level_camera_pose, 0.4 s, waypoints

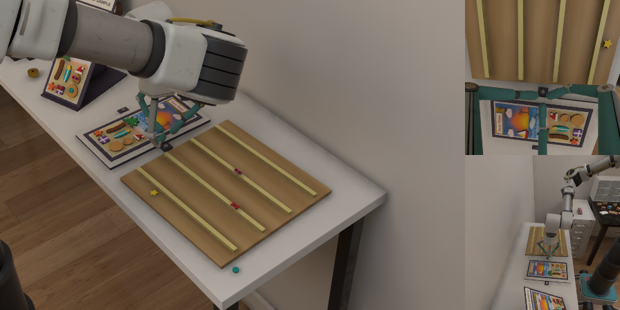R -143 907 1111, 3 100 2, -96 3 -27, 17, tips 0 -15 167, 13 7 167, -12 7 167. Base. Camera 925, 0 65 76, 100 0 0
R464727528503600502404503473017t500500500i500500500m500500500 B500500500

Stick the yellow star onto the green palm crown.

R460727495503600502401503515016t500500499i500500501 B501500500
